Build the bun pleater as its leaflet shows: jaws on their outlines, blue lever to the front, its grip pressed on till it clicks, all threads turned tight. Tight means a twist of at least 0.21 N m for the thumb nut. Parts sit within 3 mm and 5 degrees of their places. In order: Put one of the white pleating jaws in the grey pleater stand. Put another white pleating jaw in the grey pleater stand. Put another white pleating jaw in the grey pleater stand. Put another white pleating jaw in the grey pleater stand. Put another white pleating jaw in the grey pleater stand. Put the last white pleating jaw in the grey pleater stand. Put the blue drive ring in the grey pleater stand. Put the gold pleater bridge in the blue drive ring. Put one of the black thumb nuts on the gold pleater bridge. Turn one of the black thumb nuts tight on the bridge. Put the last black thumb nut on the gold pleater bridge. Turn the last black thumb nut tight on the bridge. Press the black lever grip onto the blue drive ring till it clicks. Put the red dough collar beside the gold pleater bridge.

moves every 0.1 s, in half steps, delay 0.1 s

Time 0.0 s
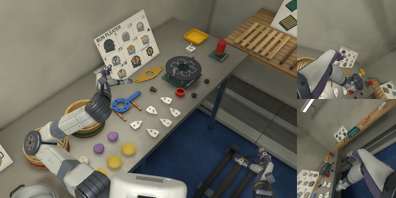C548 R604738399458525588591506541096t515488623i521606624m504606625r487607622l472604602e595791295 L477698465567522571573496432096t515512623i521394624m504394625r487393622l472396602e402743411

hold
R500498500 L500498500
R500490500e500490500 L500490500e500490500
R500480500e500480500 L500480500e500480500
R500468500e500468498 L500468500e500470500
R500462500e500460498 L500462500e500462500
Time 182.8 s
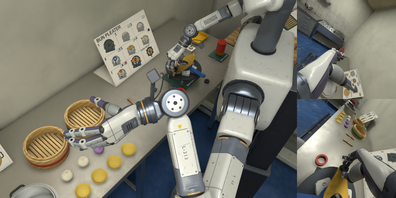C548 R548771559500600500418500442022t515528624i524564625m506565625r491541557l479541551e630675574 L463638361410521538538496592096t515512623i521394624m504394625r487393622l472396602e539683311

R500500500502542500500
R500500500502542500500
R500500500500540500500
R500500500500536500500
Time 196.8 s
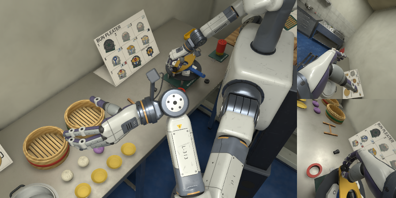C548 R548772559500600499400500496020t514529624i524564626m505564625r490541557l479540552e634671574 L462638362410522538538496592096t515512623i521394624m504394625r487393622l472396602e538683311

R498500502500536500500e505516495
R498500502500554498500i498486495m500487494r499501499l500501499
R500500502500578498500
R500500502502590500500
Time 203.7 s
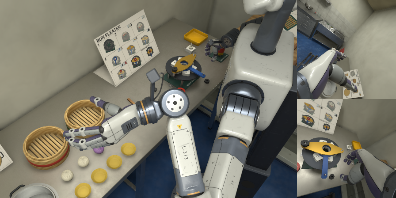C548 R597753565498600499470500595041t515519624i524575625m506574625r490540566l478539559e660732486 L463638362410522538538496592096t515512623i521394624m504394625r487393622l472396602e538683311

Re501498494
R502502500
hold
hold
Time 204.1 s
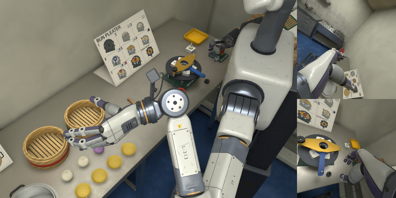C548 R600754565500600500471500596041t515519624i524575625m506574625r490540566l478539559e661731484 L462638362410522538538496592096t515512623i521394624m504394625r487393622l472396602e539683311

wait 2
R504530503t500498500i499502500m500502500e523484498
R508562503e543468499
R514588502e554456507
R514598502e543464508
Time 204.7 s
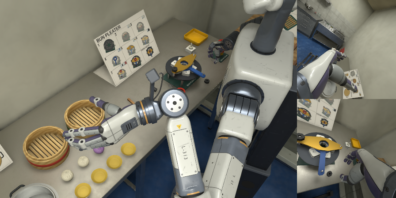C548 R600760565500600500471500596043t515518624i523576625m506576625r490540566l478539559e665728484 L462638362410522538538496592096t515512623i521394624m504394625r487393622l472396602e539683311

R513602504e530474512
R513602504e513488508
R512592502502498500500e510492514
R510578502e504498513
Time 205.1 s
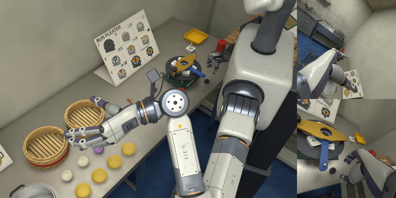C548 R603780566500600500471500596044t515517624i523576625m506576625r490540566l478539559e671722486 L463637362410522538538496592096t515512623i521394624m504394625r487393622l472396602e539682311

R506546501
hold
hold
hold
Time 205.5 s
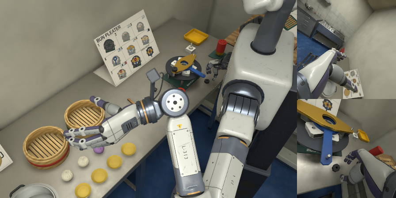C548 R605791567500600500470500595044t515517624i523576625m506576625r490540566l478539559e671722488 L463638362410522538538496592096t515512623i521394624m504394625r487393622l472396602e538682311

hold
R500500500
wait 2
R491516496e500500514
R483532495498498500500e498504522
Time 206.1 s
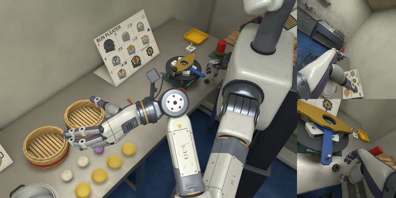C548 R605791566500600500470500595044t515517624i523576625m506576625r490540566l478539559e671722488 L462638362410522538538496592096t515512623i521394624m504394625r487393622l472396602e538682311

R481538495e491510517
R483532495e487512506
R487522496500498500500e488512500
R491516496e490510498
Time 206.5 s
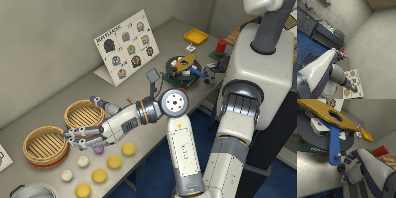C548 R601797565500600500469500595044t515517624i523576625m506576625r490540566l478539559e670724491 L462638362410522538538496592096t515512623i521394624m504394625r487393622l472396602e538682311

R496510497e496506499
hold
hold
Rt500505500i500496500m500496500
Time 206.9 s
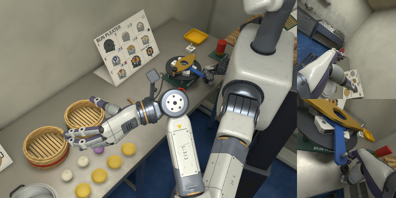C548 R600800565500600500468500595044t515517624i523576625m506576625r490540566l478539559e668725491 L462638362410522538538496592096t515512623i521394624m504394625r487393622l472396602e538683311

hold
Rm500496500
Rt500503500i500496500m500496500
Rt500503500m500496500
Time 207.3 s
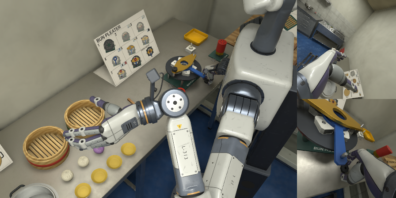C548 R600800565500600500468500595036t515522624i523573625m506572625r490540566l478539559e668725491 L462638362410522538538496592096t515512623i521394624m504394625r487393622l472396602e538682311

Ri500497500m500496500
Rt500503500i500497500m500496500
Ri500497500m500496500
Rt500503500i500497500m500496500
